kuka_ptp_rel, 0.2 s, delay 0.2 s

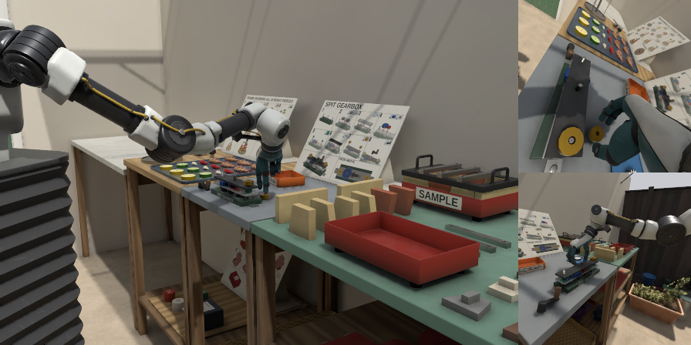R joints 42 33 58 52 -77 -48, 577 -459 39, 0 0 -100, 87 50 0, 38, tips 14 20 124, 24 73 125, 6 74 126, -10 41 59, -22 40 54. Torso joints 377. Base. Camera -785 -1014 386, 90 38 -20, 38 -92 -1

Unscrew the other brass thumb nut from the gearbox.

PTP_REL {A1 -4.35, A2 -1.03, A3 9.62, A4 -12.09, A5 -1.00, A6 22.49}
GRIP(38.7)
SET_ring({ring_x 0.0, ring_y -1.4, ring_z 1.3})
SET_little({little_x 0.1, little_y -0.5, little_z 1.3})
